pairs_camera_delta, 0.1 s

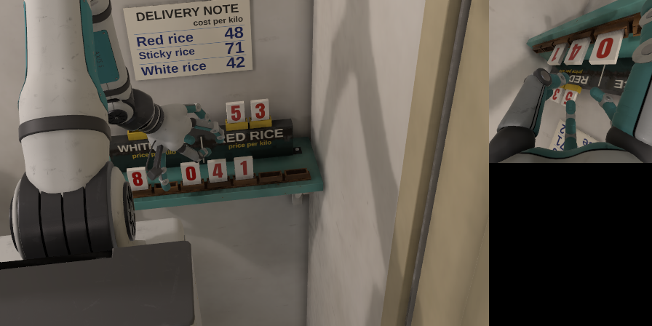R -87 -38 1313, 59 30 75, -33 -76 56, 52, tips 0 -16 146, 111 -36 130, 25 35 147, -25 35 147, -37 -12 146. Camera 898, -5 -79 -62

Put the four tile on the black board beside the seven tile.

position x=+21 y=+13 z=+11 rotation rx=+0.1 ry=+0.1 rz=-0.1 grip=-1 thumb thumb_x=+0 thumb_y=+0 thumb_z=+0 index index_x=+0 index_y=+0 index_z=+0 middle middle_x=+0 middle_y=+0 middle_z=+0 ring ring_x=+0 ring_y=+0 ring_z=+1 little little_x=+0 little_y=-1 little_z=+0
